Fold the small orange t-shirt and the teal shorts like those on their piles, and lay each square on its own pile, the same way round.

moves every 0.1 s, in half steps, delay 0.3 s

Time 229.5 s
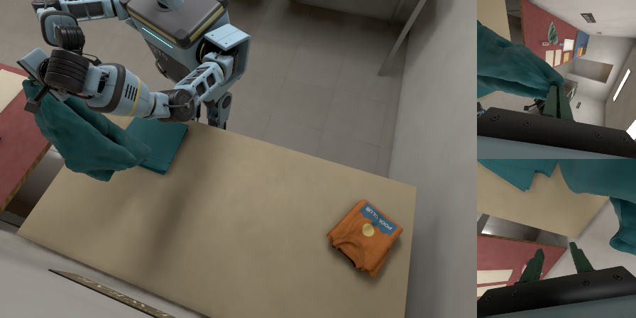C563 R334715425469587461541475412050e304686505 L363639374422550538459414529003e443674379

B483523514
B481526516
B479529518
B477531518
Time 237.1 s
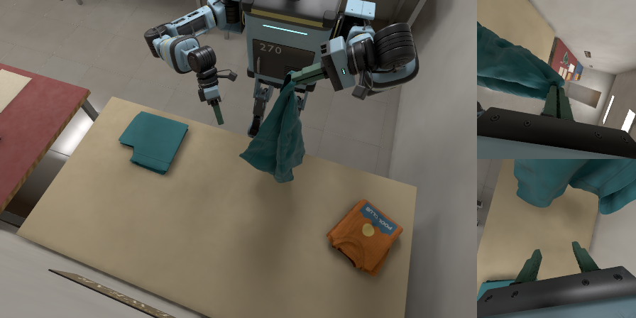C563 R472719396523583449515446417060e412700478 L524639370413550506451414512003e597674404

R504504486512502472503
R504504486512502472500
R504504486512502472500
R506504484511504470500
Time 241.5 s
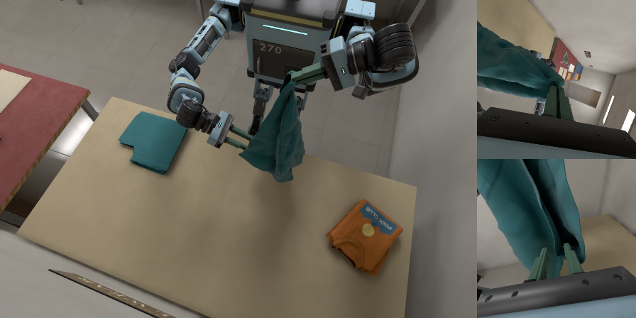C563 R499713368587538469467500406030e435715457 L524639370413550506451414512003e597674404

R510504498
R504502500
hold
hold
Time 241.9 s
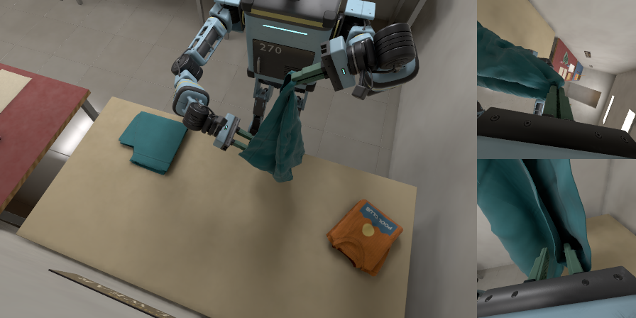C563 R503715367587538469467500406030e438716456 L524639370413550506451414512003e597674404

hold
hold
R500500500500502500470
hold
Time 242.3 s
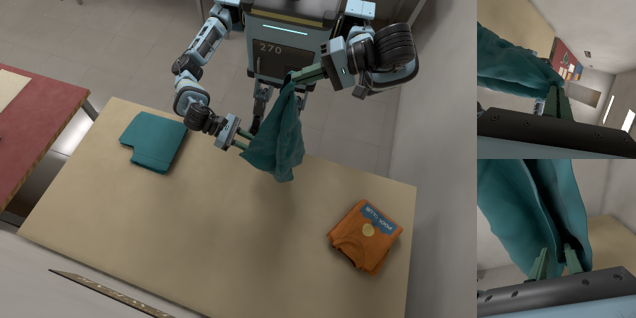C563 R504715367587538469467500406030e438716455 L524639370413550506451414512003e597674404

hold
hold
hold
hold
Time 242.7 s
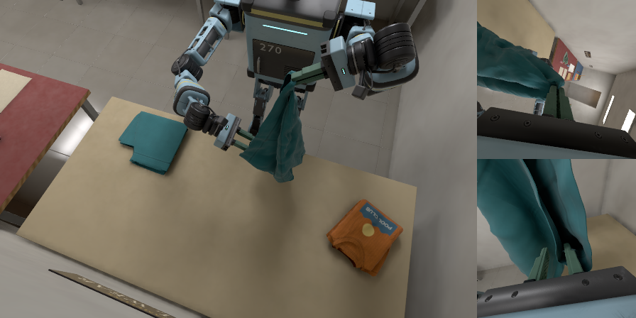C563 R504715367587538469466500406030e438716456 L524639370413550506451414512003e597674404

hold
hold
hold
hold
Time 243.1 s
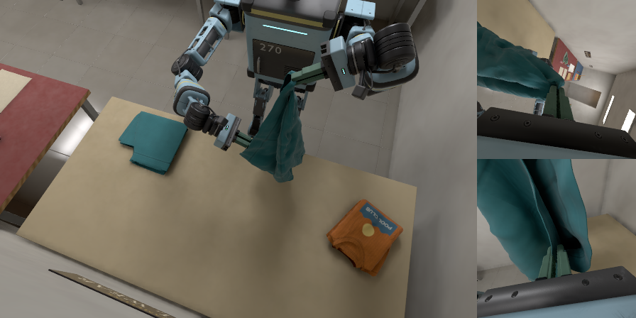C563 R504715367587538469466500406002e438716456 L524639370413550506451414512003e597674404

hold
hold
hold
hold
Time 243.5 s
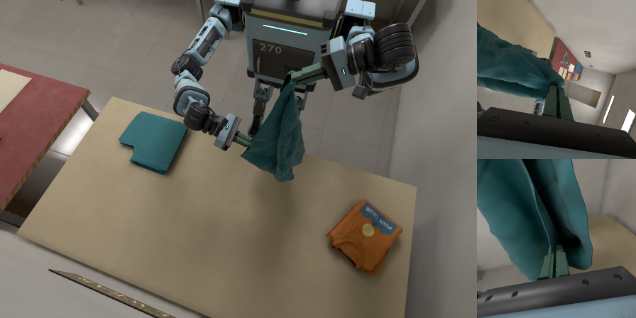C563 R504715367587538469466500406002e438716456 L524639370413550506451414512003e597674404

hold
hold
hold
hold
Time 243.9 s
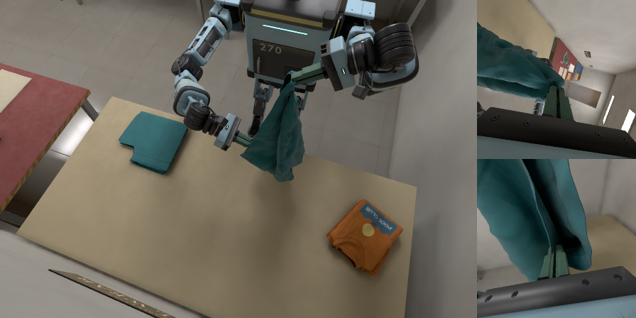C563 R504715367587538469466500406002e438716456 L524639370413550506451414512003e597674404

hold
hold
hold
R494496502498502502500 L502502498500496500500
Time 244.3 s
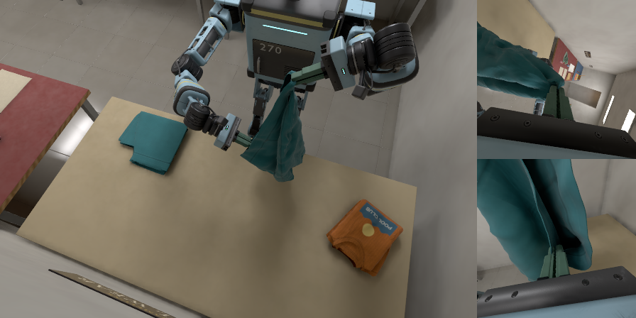C563 R504715367587538469466500406002e438716456 L524639370413550506451414512003e597674404

R486492504496504508500 L506506496502490498500
R478488506494506514500 L510510494502484498500
R472484506492508516500 L512512494502480496500
R470482507492508518500 L512514492504480496500
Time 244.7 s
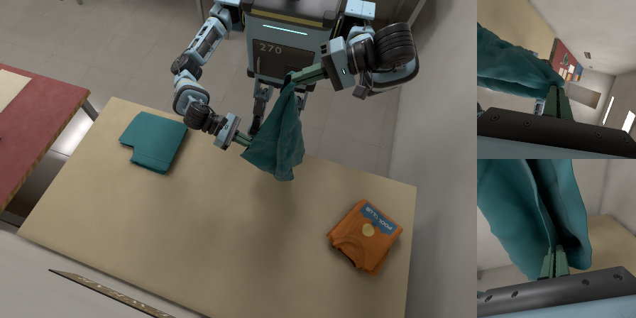C563 R503715367586538467465498406002e437716456 L524639369414550504451414511003e597674404

R470484507492510518500 L510514490504480496500
R470482507492510518500 L512516490502478496500
R470482507492510520500 L512516492502478496500
R472482506490510520500e474466516 L510516492502480496500
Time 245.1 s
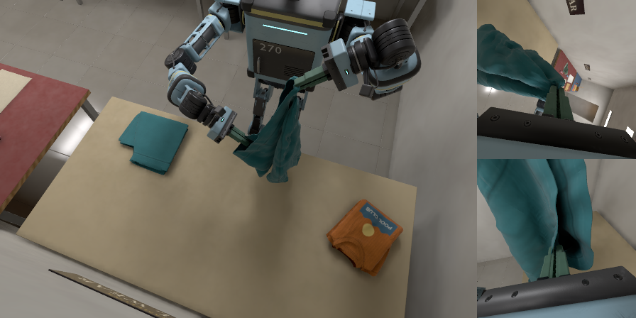C563 R497711369579547460461489409002e432712459 L526642368415553493447415502003e601677403

R472482506490508518500 L510516490502480496500
R470480507492508518500 L510516490504478496500
R470480507492510518500 L508516490504478496500
R472480506492510518500 L506516490502480496500
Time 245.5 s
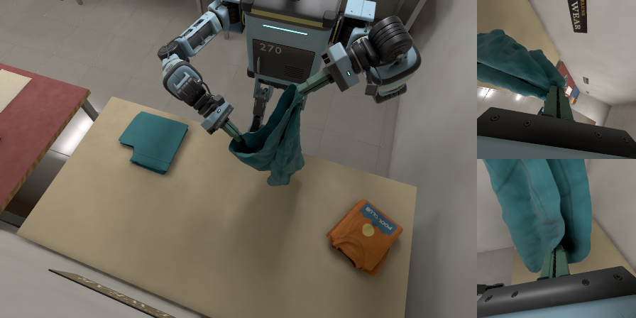C563 R491707370568555451457477413002e426706462 L528646366419555480445417492003e605680402

R472480506492510518500 L506518490502480496500
R472480506492510518500 L506518488502478496500
R470480505492510520500 L506518488502478496500
R472480504492508520500 L504518490504480496500
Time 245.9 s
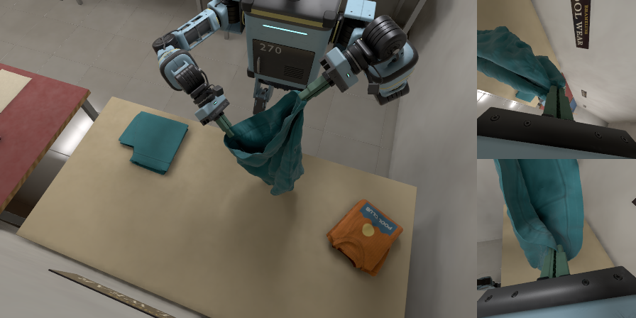C563 R484703371556561444455466418002e422700466 L530650363425558469445419481003e607682402

R472478504492508518500 L502518490504480496500
R472478504496508518500 L502518488502478498500
R472478506498508520500 L502520488502478498500
R474478504500508522500 L502520488504478498500
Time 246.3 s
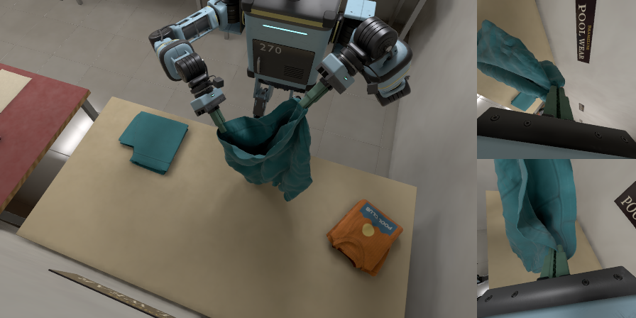C563 R479699372545564438455456422002e420695468 L531654361432561460446421472003e609683402

R474476504500508522500 L502520488504480498500
R474476504498508520500 L502520488504480498500
R474478504498508520500 L502520488504478498500
R472476504500510522500 L500520488504478500500
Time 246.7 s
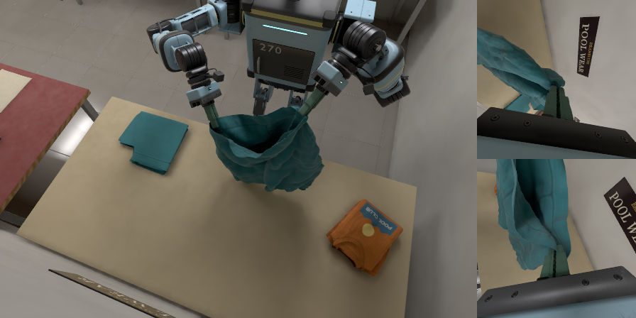C563 R472694374529569434458447426002e419688470 L531659358442564449450423460003e609684402

R474474504500510522500 L500522488504478498500
R474476504500508520500 L502524488504480498500
R472476504500508520500 L502522488502480498500
R474474504500508520500 L502522486502478498500
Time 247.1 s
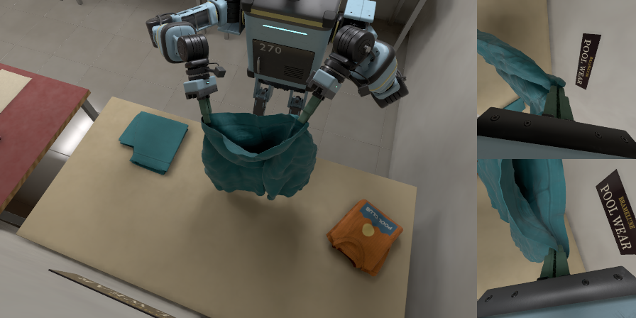C563 R466689374513573432463440429002e420682470 L531663355451566443457425450003e608685402

R474472504498508522500 L502522486504478498500
R474474502498508522500 L502524486504478498500
R476474502500508520500 L502524488504478500500
R478474502500508518500 L502522488504480498500
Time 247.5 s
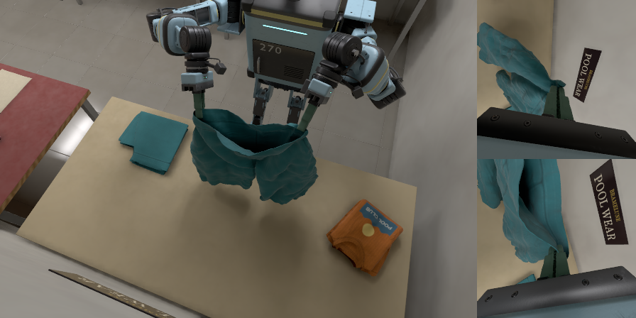C563 R460683375497574433468435431002e422676470 L532669352462568437464427442003e606685401

R478478502500506516500 L502518488502484498500
R484484502498504514500 L500514492502488500500
R490490502498504510500 L500510496502490500500
R496494502 L500504498
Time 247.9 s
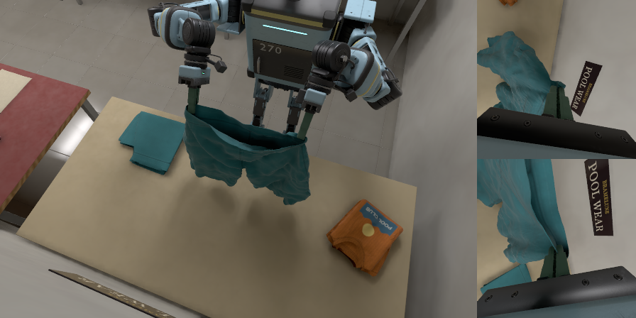C563 R454678376483572433474431432002e424671470 L532674349473570434473429435003e603686401

R498496500
hold
hold
hold
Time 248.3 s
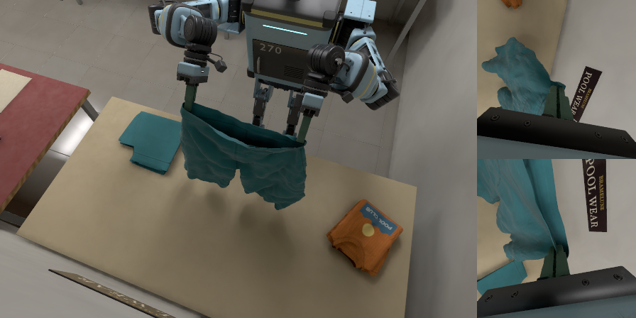C563 R452676376477571433477429433002e425669470 L532676348477571433477429433003e602686401

hold
hold
hold
hold
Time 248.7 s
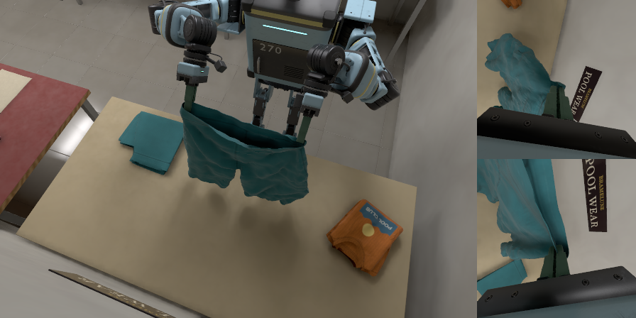C563 R452676376477571433476429433002e425669470 L532676348477571433477429433003e602686401

hold
hold
hold
hold
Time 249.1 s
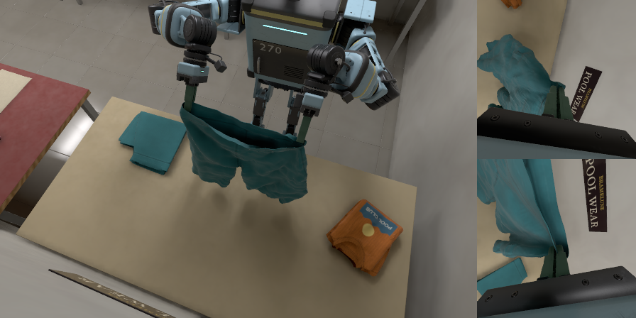C563 R452676376477571433476429433002e425669470 L532676348476571433477429433003e602686401

hold
hold
hold
hold
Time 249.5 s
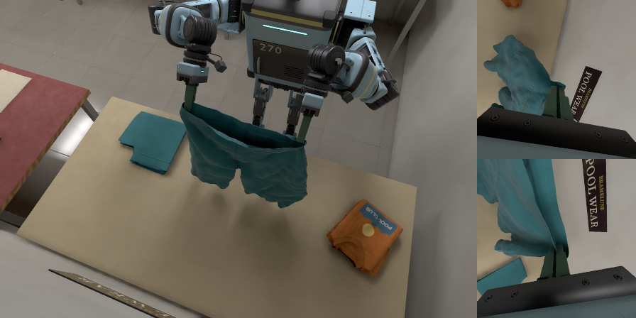C563 R452676376477571433476429433002e425669470 L532676348476571433477429433003e602686401

hold
hold
hold
hold
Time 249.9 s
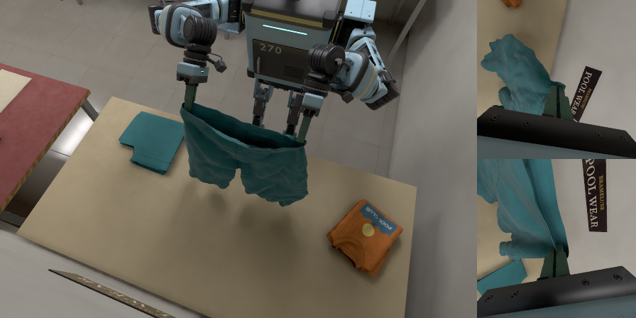C563 R452676376477571433476429433002e425669470 L532676348476571433477429433003e602686401

hold
hold
hold
hold
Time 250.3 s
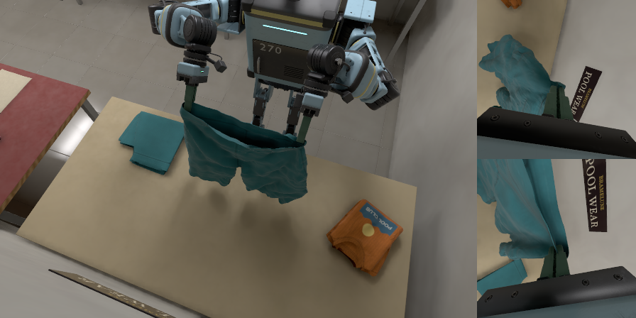C563 R452676376477571433476429433002e425669470 L532676348476571433477429433003e602686401

hold
hold
hold
hold
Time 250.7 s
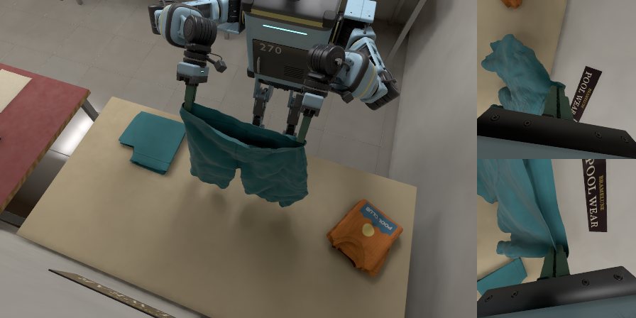C563 R452676376477571433476429433002e425669470 L532676348476571433477429433003e602686401

hold
hold
hold
hold
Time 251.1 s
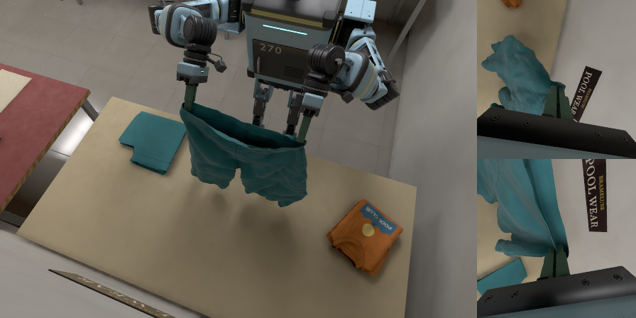C563 R452676376477571433476429433002e425669470 L532676348476571433477429433003e602686401

hold
hold
hold
hold
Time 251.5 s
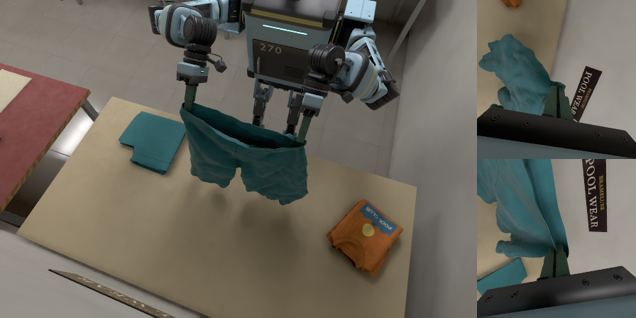C563 R452676376477571433476429433002e425669470 L532676348476571433477429433003e602686401

hold
hold
hold
hold
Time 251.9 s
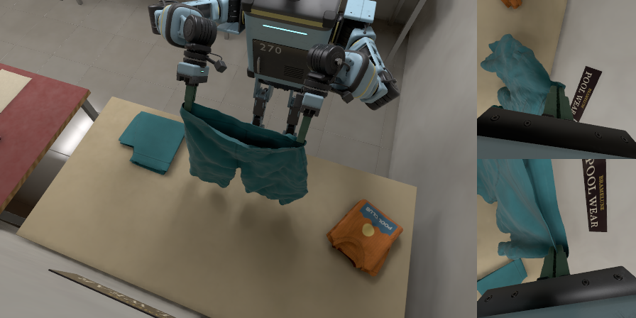C563 R452676376477571433476429433002e425669470 L532676348476571433477429433003e602686401

hold
hold
hold
hold
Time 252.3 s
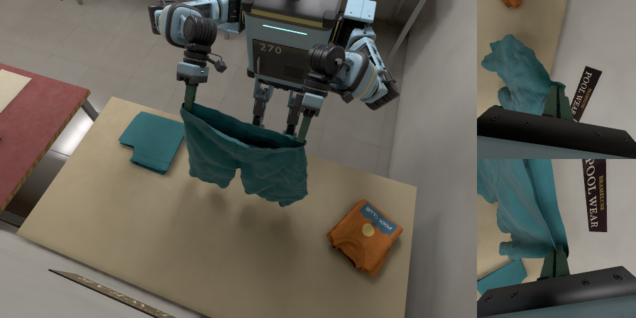C563 R452676376477571433476429433002e425669470 L532676348476571433477429433003e602686401

hold
hold
hold
hold
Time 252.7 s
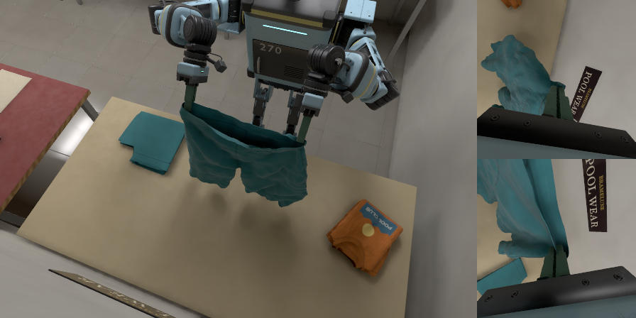C563 R452676376477571433476429433002e425669470 L532676348476571433477429433003e602686401

hold
hold
hold
hold
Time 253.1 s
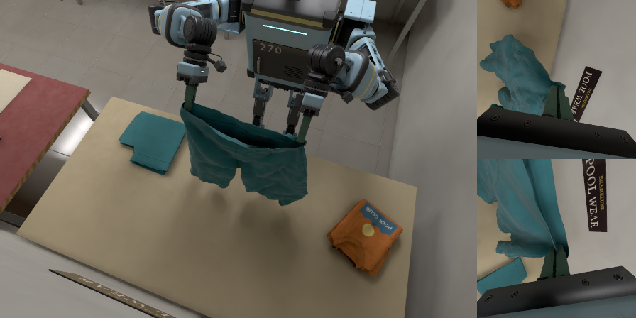C563 R452676376477571433476429433002e425669470 L532676348476571433477429433003e602686401

hold
hold
hold
hold
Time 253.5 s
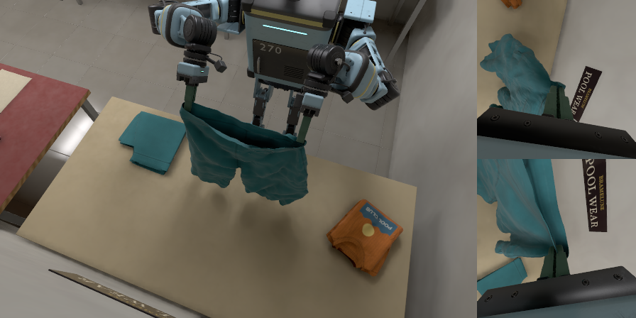C563 R452676376477571433476429433002e425669470 L532676348476571433477429433003e602686401

hold
hold
hold
hold
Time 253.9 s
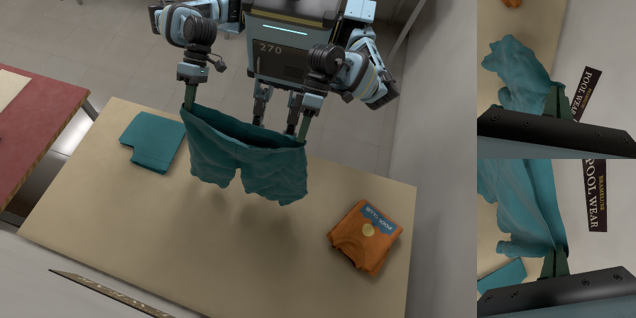C563 R452676376477571433476429433002e425669470 L532676348476571433477429433003e602686401

hold
hold
hold
hold
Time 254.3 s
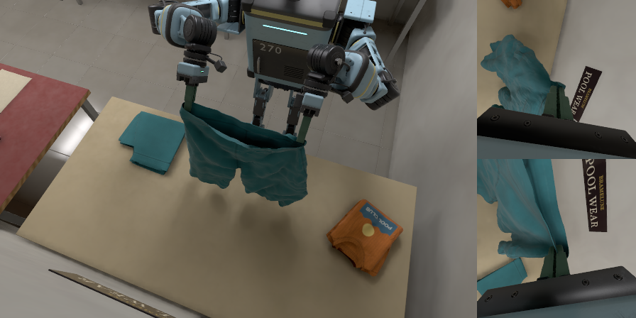C563 R452676376477571433476429433002e425669470 L532676348476571433477429433003e602686401

hold
hold
hold
hold
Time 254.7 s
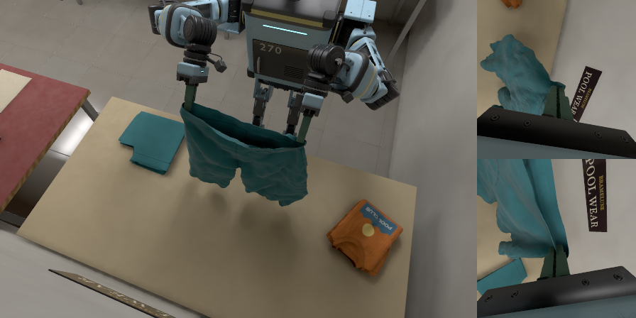C563 R452676376477571433476429433002e425669470 L532676348476571433477429433003e602686401

hold
hold
hold
hold
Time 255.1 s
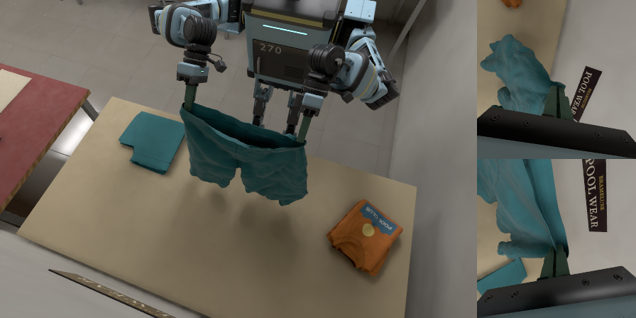C563 R452676376477571433476429433002e425669470 L532676348476571433477429433003e602686401

hold
hold
hold
hold
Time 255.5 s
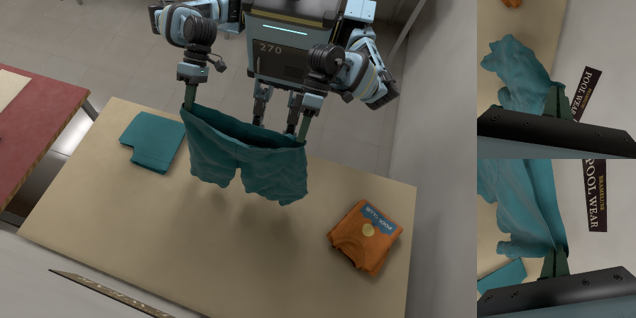C563 R452676376477571433476429433002e425669470 L532676348476571433477429433003e602686401

hold
hold
hold
hold
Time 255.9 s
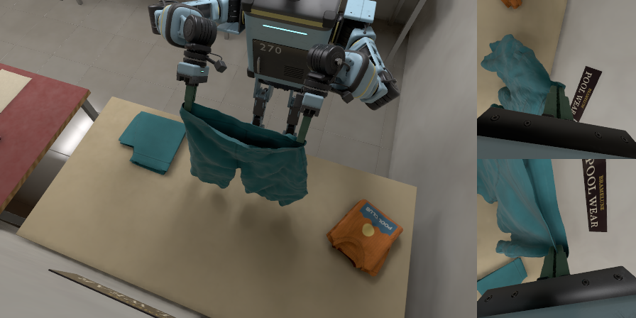C563 R452676376477571433476429433002e425669470 L532676348476571433477429433003e602686401

hold
hold
hold
hold
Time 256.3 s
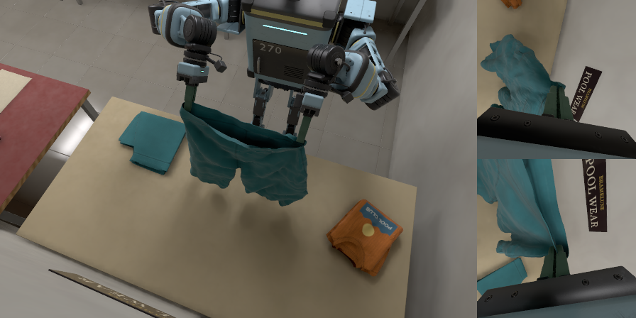C563 R452676376477571433476429433002e425669470 L532676348476571433477429433003e602686401

hold
hold
hold
hold
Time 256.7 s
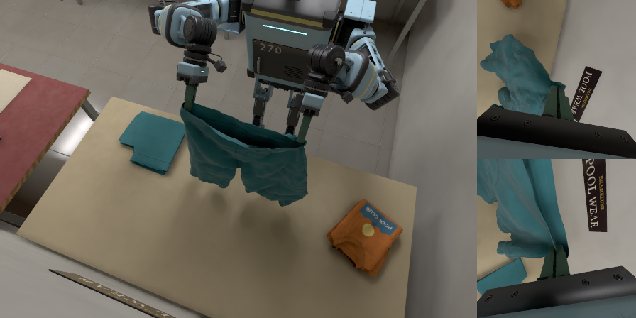C563 R452676376477571433476429433002e425669470 L532676348476571433477429433003e602686401

hold
B502500500
B512500500
B527500499
